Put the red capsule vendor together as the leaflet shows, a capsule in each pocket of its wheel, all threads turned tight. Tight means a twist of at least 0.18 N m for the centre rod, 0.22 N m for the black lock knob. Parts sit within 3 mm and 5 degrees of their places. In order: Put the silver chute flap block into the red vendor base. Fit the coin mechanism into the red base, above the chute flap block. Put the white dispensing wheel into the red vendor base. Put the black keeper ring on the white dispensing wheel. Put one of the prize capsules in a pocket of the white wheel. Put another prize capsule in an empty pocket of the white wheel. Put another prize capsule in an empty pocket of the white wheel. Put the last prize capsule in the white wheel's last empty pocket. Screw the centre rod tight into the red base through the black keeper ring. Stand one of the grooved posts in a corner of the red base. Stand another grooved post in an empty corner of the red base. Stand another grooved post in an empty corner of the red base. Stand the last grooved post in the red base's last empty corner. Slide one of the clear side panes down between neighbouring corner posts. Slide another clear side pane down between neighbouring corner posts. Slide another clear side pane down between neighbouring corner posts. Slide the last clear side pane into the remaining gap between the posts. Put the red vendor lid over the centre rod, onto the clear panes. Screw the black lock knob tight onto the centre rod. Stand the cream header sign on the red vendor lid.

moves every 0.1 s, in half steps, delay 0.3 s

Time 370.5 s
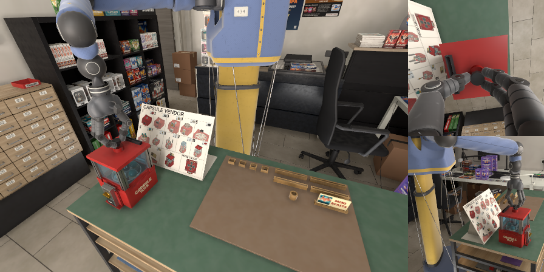C534 R414596395500600499436499423021t500478676i515521678m485521678e369479490

R501496503500428500500i500503500m500504500
R502496501499414502500m500503500e502492494
R502496501499408502500
R502496501500408500500m500501500
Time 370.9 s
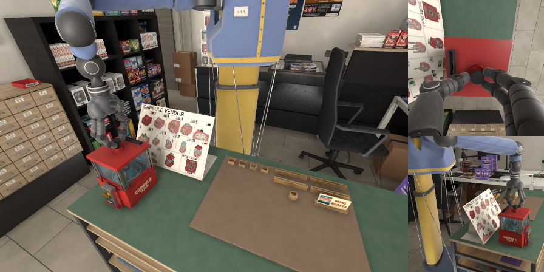C534 R413596395501600499459499409027t500475677i515525678m485523678e369479490

R501498503500408500500t500499500
R500496500498408499500e499492497
R500496500498408499500t500499500
R502494501500408500500t500499500
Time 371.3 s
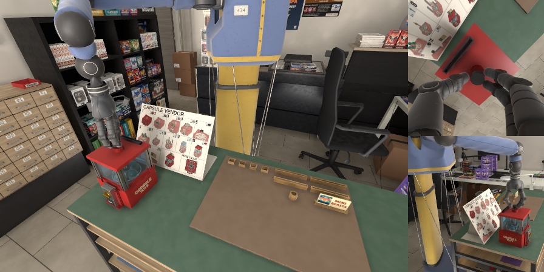C534 R413596395501600499528499404030t500474677i515526678m485526678e369478490

R502496501500408500500
R503496499500408500500e505492489
R502496501500408500500
R503496499498408499500
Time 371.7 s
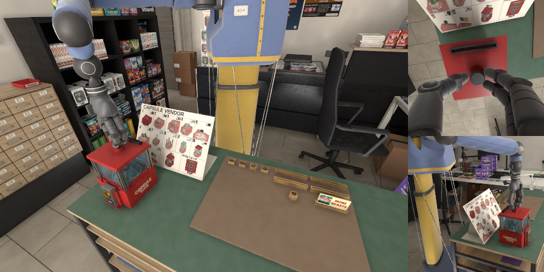C534 R413596395503600500584498445031t500473677i515526678m485526678e369476489

R502496501498408499500e503490492
R503496502499406502500
R504496501499406502500
R506498499500406500500
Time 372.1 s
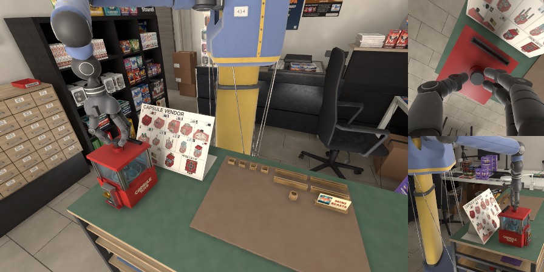C534 R413596394503600501599497513032t500472677i515526678m485526678e370475488

R504496501498404499500e508490488
R503496502498404499500
R505494503499404502500
R506496502499404502500
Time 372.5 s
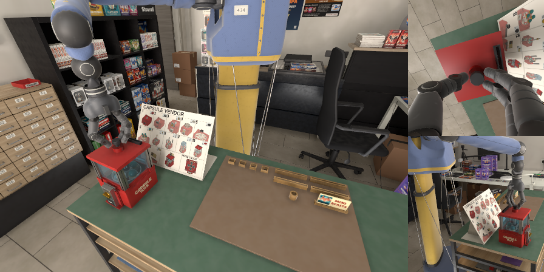C534 R413596394502600502566497575032t500472677i515526678m485526678e371473486

R506498502500404500500e503490492
R503496502498404499500
R505496503498402499500
R504498505500404500500e504490493
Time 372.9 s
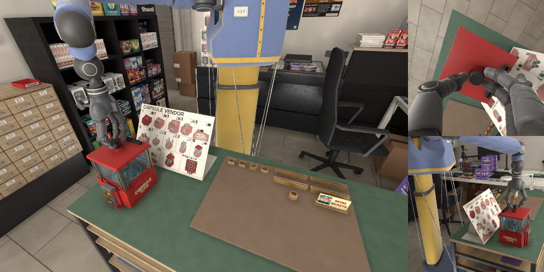C534 R414596394500600502498498600032t500472677i515526678m485526678e372471484

R505496503500404500500
R505496503500404500500
R504498505498404499500
R502496504498406499500e499492502
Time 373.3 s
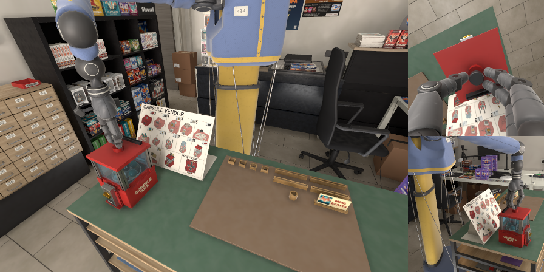C534 R414596394500600502431498572032t500472677i515526678m485526678e372468484

R501496506499414502500
R502496504499424502500
R502498504500442500500t500505500i500495500m500495500
R502496504498462499500e501492503
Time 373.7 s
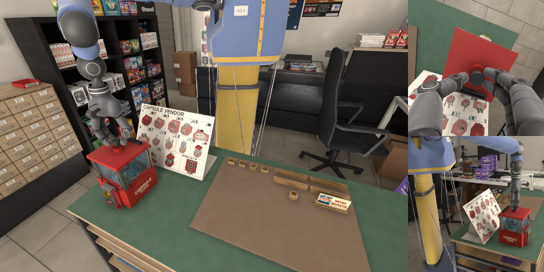C534 R414596395499600501400499508032t500472677i515526678m485526678e372466484

R502496504500480500500t500505500i500495500m500495500
R502494501500492500500t500504499i500496499m500497499
Rt500513495i500489496m500490497
Rt500516493i500487495m500488495
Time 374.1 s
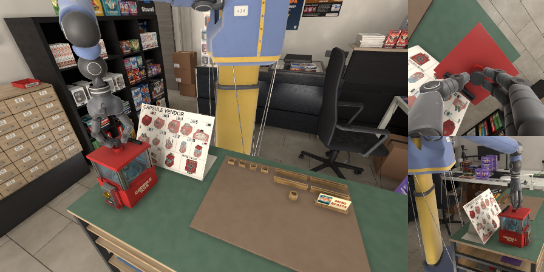C534 R414596395499600499405499470025t500476677i515523679m485522678e372464484

Rt500514494i500489496m500490496
R503496502500514500500t500514495i500488497m500490497
R503494502500536500500
R503494502500558500500t500514495i500488496m500490497
R503496499500578500500
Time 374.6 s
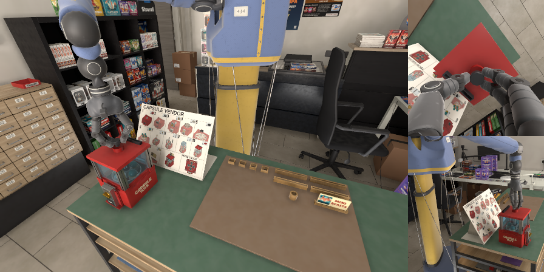C534 R414596395499600500405499468021t500477676i515522678m485520677e372464484

R503496499502590501500t500516494i500487495m500489496
R503494499500594500500t500518493i500487495m500488495e503510492
R502494501500594500500i500486495m500487495
R500496500500596500500
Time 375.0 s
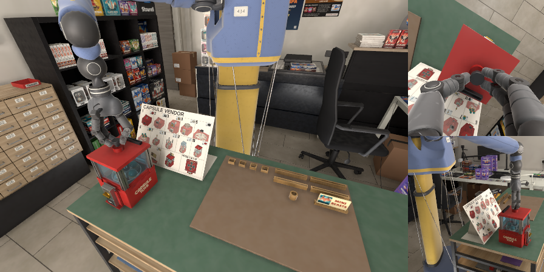C534 R414596395499600500400499509021t500477676i515521678m485520678e372466484

R500494500500596500500m500488496e500512500
R500494500500596500500
R499494502502598501500
R499494502502598501500e498508499
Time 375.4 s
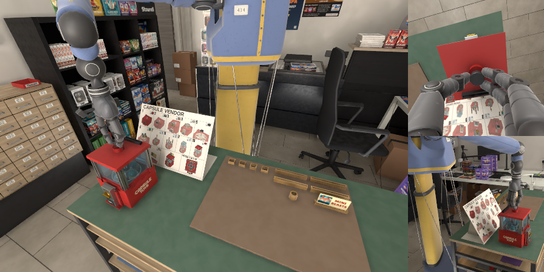C534 R414596394500600502432499573021t500478676i515521678m485520677e372468484

R499494502502598501500
R501496503500598500500
R499494504499596502500t500516494i500487496e498514506
R499494504500594500500
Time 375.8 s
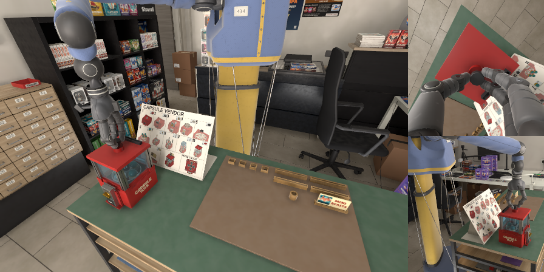C534 R414596394501600502499498600021t500478676i515521678m485520678e372470484

R499494504500592500500
R499496504502592501500e499508502
R501496506502594501500
R501494506502594501500t500515494m500489496
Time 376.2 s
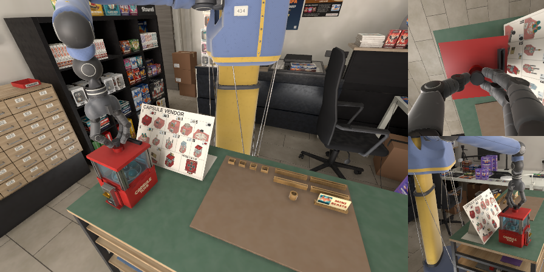C534 R413596394502600502567497575021t500478676i515521678m485520678e371473486

R501494506500592500500e498506506
R503496507500592500500i500488495
R503496507500594500500
R503494507502594501500
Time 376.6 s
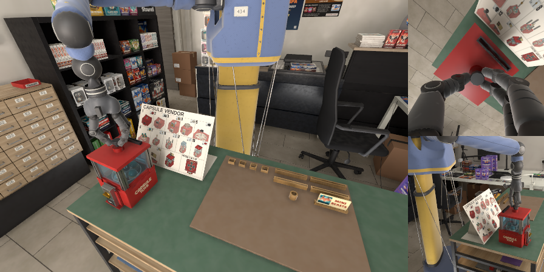C534 R413596394502600501599497513021t500478676i515522678m485520678e370475488

R503494507502594501500i500487496
R504496505500594500500
R504494505500592500500t500516494i500486495m500488496e499500502
R504494505500592500500
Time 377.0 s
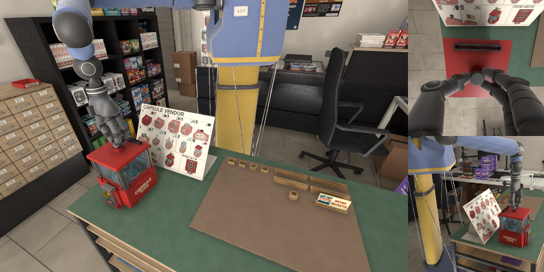C534 R413596395502600500583498445021t500478676i515522678m485521678e369477489

R505496503500594500500
R505494503500594500500t500515494e501508496
R505494503502592501500
R505496503502590501500
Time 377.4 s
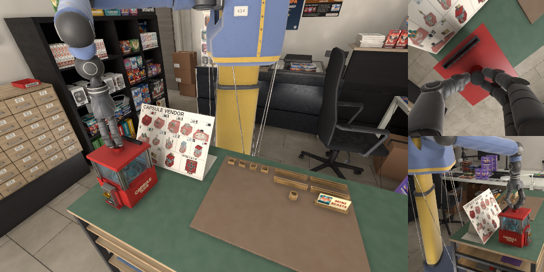C534 R413596395501600499527498404021t500478676i515522678m485521678e369478490

R503496502500578500500e502504494
R503494502500560500500t500512496i500489497m500491497
Rt500505499i500496499m500496499
R502496504500496500500t500499500i500501500m500501500
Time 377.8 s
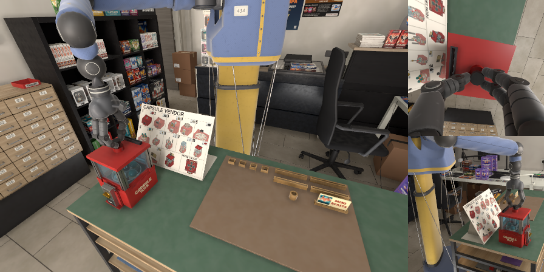C534 R414596395500600499457499410021t500478676i515522678m485520678e369479490

R501496503500468500500t500498500i500502500m500502500
R501496503500448500500t500497500i500503500m500503500
R501496503500428500500t500497500i500503500m500504500
R501496503500414500500e500494500
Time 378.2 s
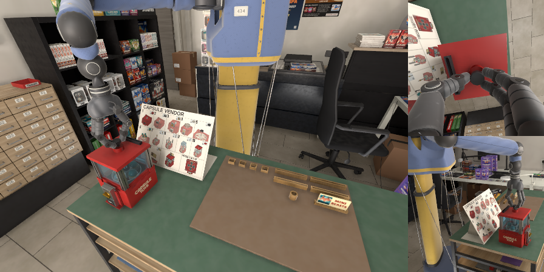C534 R414596395500600499437499422023t500477677i515523678m485521678e369479490

R502496501498408499500
R502494501498408499500
R501496503500408500500m500501500e500494493
R502498501500406500500t500499500
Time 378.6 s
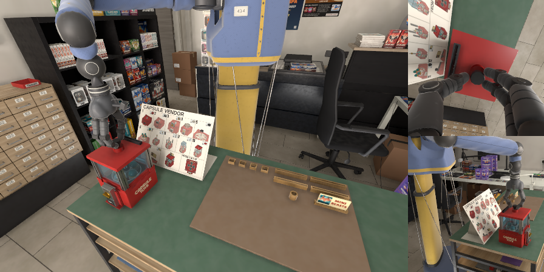C534 R413596395501600499484499401030t500473677i515526679m485525678e369478490

R503496499500406500500
R500496500500408500500e501494491
R500496500498408499500
R500496500498408499500
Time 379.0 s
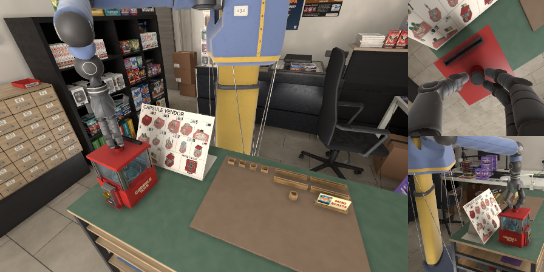C534 R413596395502600499553498415031t500473677i515527679m485526678e369477490

R502496501499408502500e505490489
R503496499499408502500
R504496501500408500500
R503498502500408500500
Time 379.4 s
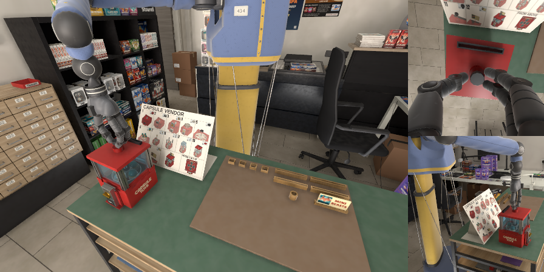C534 R413596395503600500595497470032t500472677i515527679m485526678e370476489

R504496501498406499500
R504496501498404499500
R504496501499404502500e507486486
R504496501499404502500
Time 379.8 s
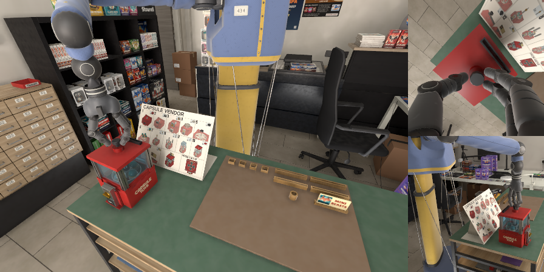C534 R413596394503600502592497539032t500472677i515527679m485526678e371474487

R504496501500404500500
R505496503498404499500e506492492
R505496503498404499500
R505496503498404499500
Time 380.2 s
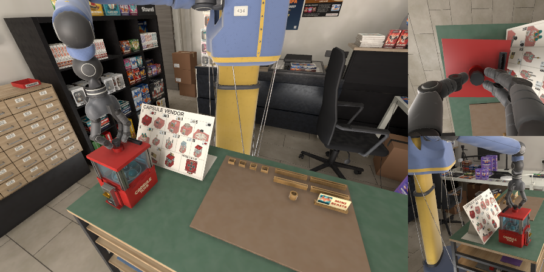C534 R413596394501600502541497591032t500472677i515527679m485526678e372472485

R505496503499404502500e506488492
R505496503499404502500
R505496503500404500500
R504496505500404500500
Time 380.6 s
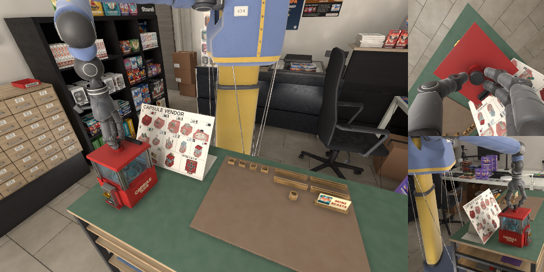C534 R414596394501600502469498595032t500472677i515527679m485526678e372470484

R502498504498406499500e500490500
R502496504498406499500
R501496506500414500500
R501498506500426500500t500501500i500498500m500499500
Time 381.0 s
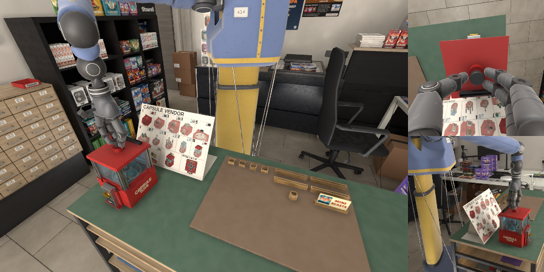C534 R414596394499600501413498549032t500472677i515527679m485526678e372467484

R503496502500444500500t500506500i500494500m500495500
R503496502500464500500e501492498
R503496502500480500500t500505500i500494500m500495500
Rt500504498i500496498m500497499
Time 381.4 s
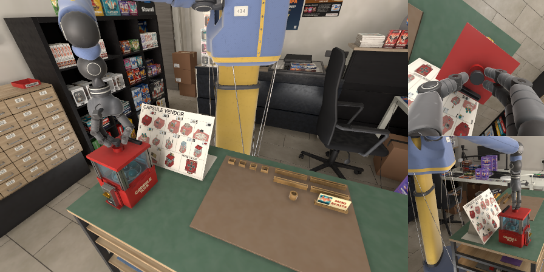C534 R414596395499600500401499487032t500472677i515526679m485526678e372465484

Rt500511495i500490496m500492497
Rt500517493i500486494m500488495
hold
R501494503498514499500t500517493i500485495m500488496
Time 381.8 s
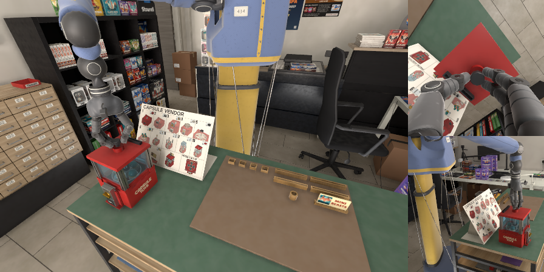C534 R414596395499600500405499469024t500476677i515523679m485522678e373464484

R502494501497538501500t500518493m500487496
R502494501499562502500t500519492i500485494m500487495
R503494499500580500500i500484494
R503494499500590500500i500485494e502510494
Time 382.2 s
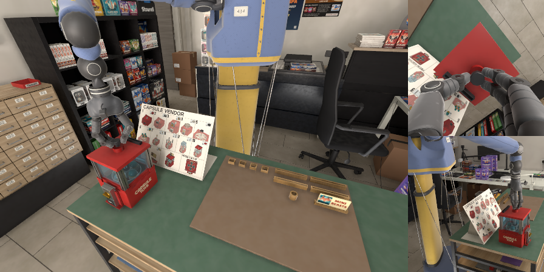C534 R414596395500600500404500473021t500478676i515522678m485521677e372465484

R502494501500594500500
R502494501502594501500
R500494500502594501500e502508494
R500494500499596502500
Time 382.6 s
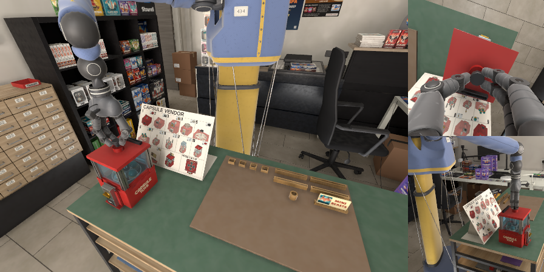C534 R414596394499600500404499529021t500478676i515521678m485520677e372467484

R499494502499598502500
R499494502502598501500e502510497
R499494502502598501500
R501492503502598501500
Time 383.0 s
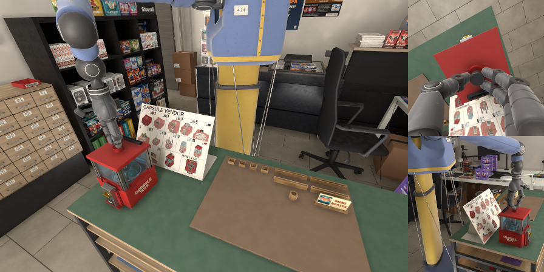C534 R414597394499600501448499585021t500478676i515521678m485520677e372469484

R499494504500596500500i500484494m500487495e500510500
R499494504500596500500t500519492
R499494504502598501500m500486495
R501492506502596501500e499512502
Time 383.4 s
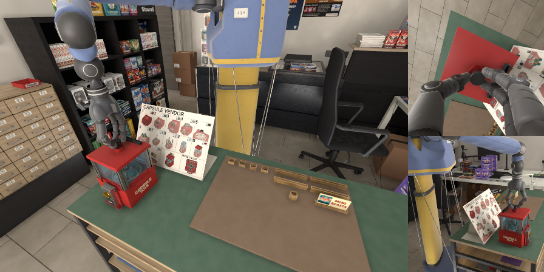C534 R414597394500600502520498598021t500478676i515521678m485521677e372471484

R501494506500594500500e496504507
R501494506500592500500
R501494506502592501500
R501494506500594500500
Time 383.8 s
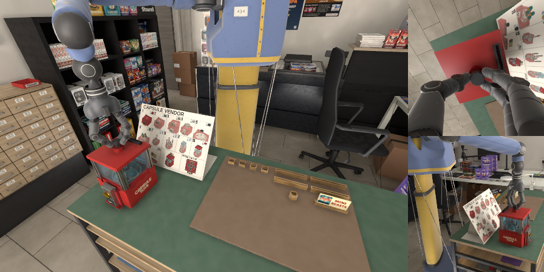C534 R413597394502600502581497559021t500478676i515521678m485521677e371473486

R503494507500594500500
R503494507501592498500
R504494505501592498500
R504492505500594500500
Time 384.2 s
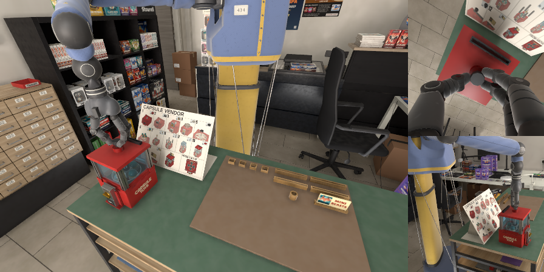C534 R413597394502600501600498491021t500478676i515522678m485521677e370475488

R504492505502594501500e500496500
R504494505502592501500e502496497
R505494503500592500500
R505494503500594500500
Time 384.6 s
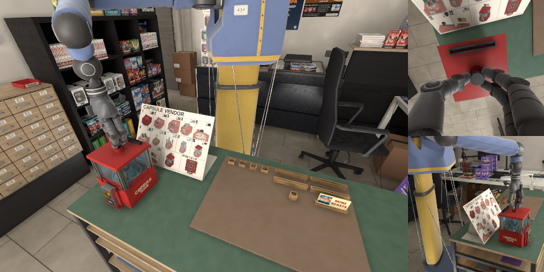C534 R413597395503600500570498428021t500478676i515522678m485521677e369478490

R505494503500594500500e501506496
R503494502500594500500
R503494502500590500500
R503494502500574500500
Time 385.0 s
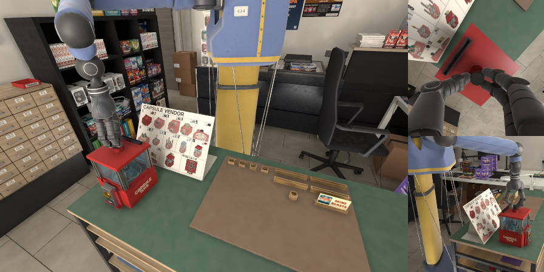C534 R413597395502600499505499400021t500478676i515522678m485521677e369479490

R503494502500552500500t500513495i500489496m500491497e502500494
R503494502500522500500t500504499i500497499m500497499
R501492503500492500500t500499500i500501500m500501500
R501494503500464500500t500498500i500502500m500502500
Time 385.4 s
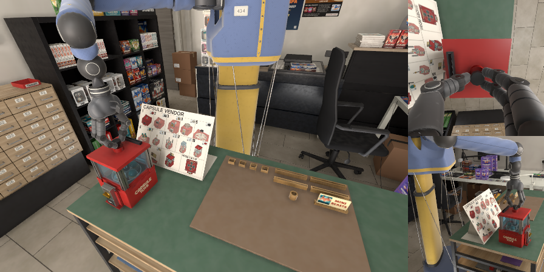C534 R414597395501600498444499417021t500478676i515521678m485520677e369480490

R501494503500442500500t500497500i500503500m500503500
R501496503500424500500m500503500
R501498503500412500500e501496498
R501498503500408500500i500501500m500502500
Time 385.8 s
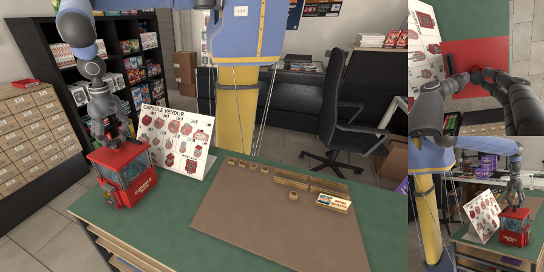C534 R414596395501600498445499416025t500476676i515524678m485522678e369479490

R502496501498408499500t500499500
R502496501498408499500e501494498
R501496503500408500500t500499500m500501500
R500496500499408502500t500499500
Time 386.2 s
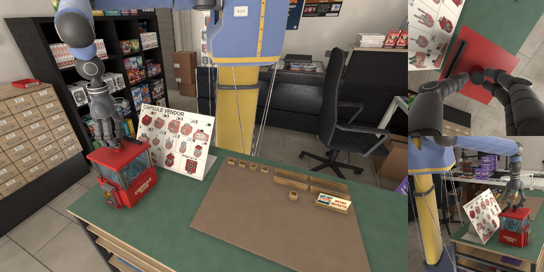C534 R413596395502600499506499400029t500474676i515526678m485525678e369478490

R501496498499408502500e507492490
R501496498500408500500
R503496499500408500500
R503498502500406500500e501494491
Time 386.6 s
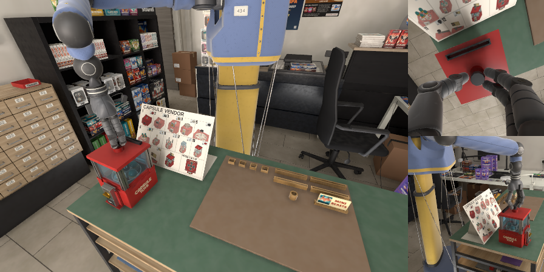C534 R413596395503600500570498428031t500473676i515526678m485526678e369477490

R502496501498406499500
R503494499498406499500
R503496502500404500500e507492486
R504496501499404502500
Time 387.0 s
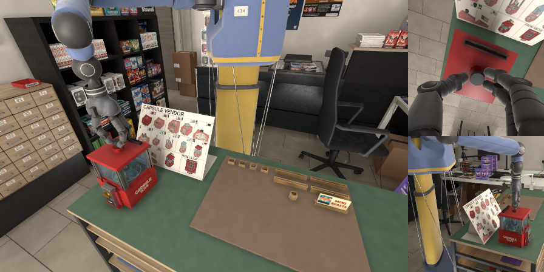C534 R413597395503600501600497491031t500472676i515526678m485526678e370475488

R506496499499404502500
R505498503500404500500e504488491
R503496502498404499500
R504494501498404499500
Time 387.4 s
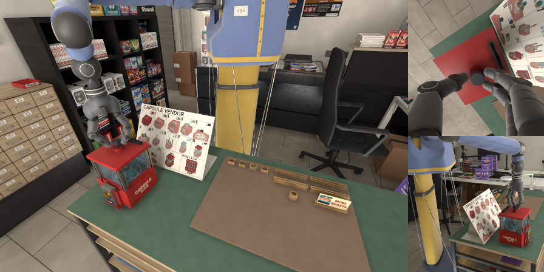C534 R413596394502600502580497560031t500472676i515526678m485526678e371473486

R505496503500404500500
R505498503499404502500e506490492
R506498502497404501500
R505494503500404500500
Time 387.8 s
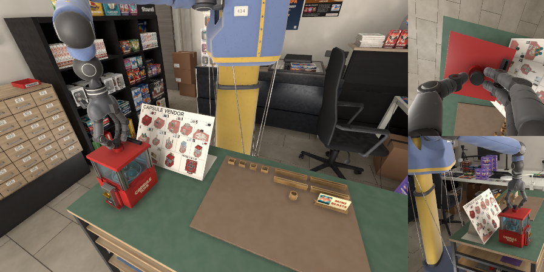C534 R413596394501600502518497598031t500472676i515526678m485526678e372471485

R504494505500404500500e501490496
R505496503500402500500
R504498505498404499500
R504500505498406499500e499496504
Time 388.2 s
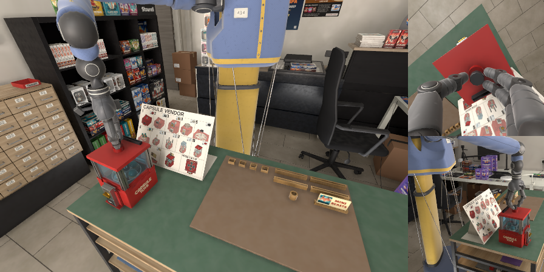C534 R414596394499600502447498585031t500472676i515526678m485526678e372469484

R502496504498408499500
R502494504500418500500
R501494503500430500500t500503500i500496500m500498500
R501496503500450500500t500505500i500494500m500496500e501492498
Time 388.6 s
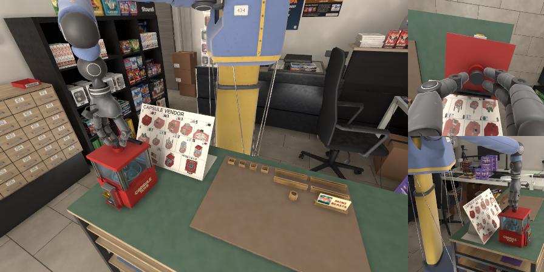C534 R414597395499600500404499528031t500472676i515526678m485526678e372466484

R502498504500470500500
R502498504500486500500t500505500i500499499m500496500
Rt500499500i500500499m500496500
R502496504t500509497i500491497m500494498
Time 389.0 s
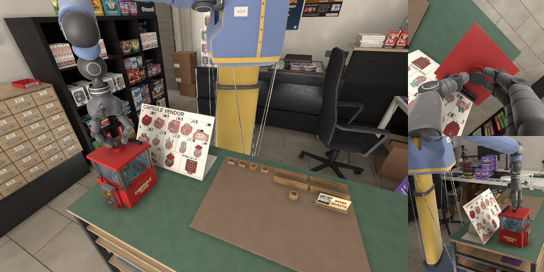C534 R414596395500600500403500475027t500475676i515524678m485525678e372465485

Rt500519492i500483494m500488495
R503496502499502502500t500520492i500482494m500487495
R503496502499520502500t500524490i500480493m500484494
R502496501500544500500t500521491i500482494m500487495
R502494501500568500500
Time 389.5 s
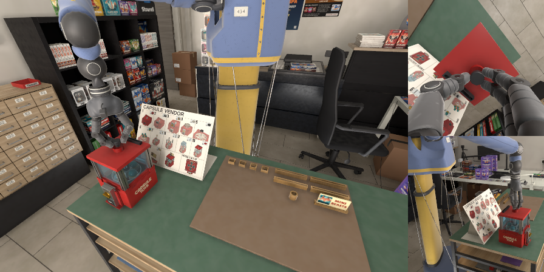C534 R414596395500600500405500469022t500477676i515522678m485521677e372465485

R502494501500584500500t500522490i500481493m500485494e501508496
R502496501500592500500t500525489i500479492m500483494
R502496501500596500500t500528487i500476491m500481493
R502494501502594501500t500529486i500475490m500480492
